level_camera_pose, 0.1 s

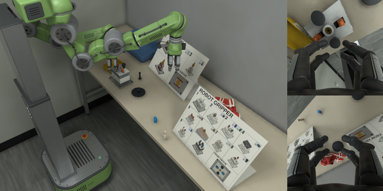R 149 803 1104, 0 100 0, 0 0 100, 30, tips 19 -23 147, 18 23 147, -18 23 146, -18 -23 147. L -203 995 1358, 0 100 0, 5 0 -100, 34, tips 19 24 146, 18 -25 146, -18 -22 146, -18 22 146. Base. Camera 1124, 0 68 74, 100 1 0
R537701526500600500500500600030t500500500i500500500m500500500r500500500 L449749589500600500505500400034t500500500i500500500m500500500r500500500 B500500500

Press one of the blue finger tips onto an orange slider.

R536704524499600500502500600032t500499500i500501500m500502500r500499500 L449745590500600500505500400031i500502500m500499500r500501500
